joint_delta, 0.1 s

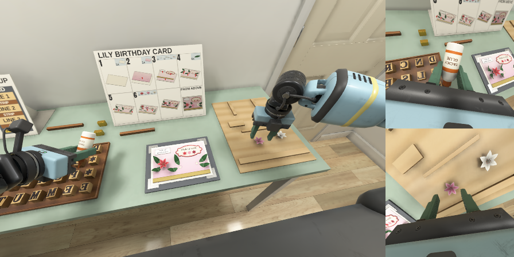R joints 109 61 -87 108 -95 86 -114, 482 -327 51, -1 0 -100, -34 -94 0, 52. L joints 96 78 -79 136 46 -46 47, 487 260 110, 67 -33 -66, -43 -90 1, 33. Torso joints 386. Base. Head -10 49. Camera 198 -14 479, 64 -12 -76, -18 -98 0

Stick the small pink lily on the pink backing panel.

R499507501495499501491500 L500500500500500500500491 B500500500 E501500
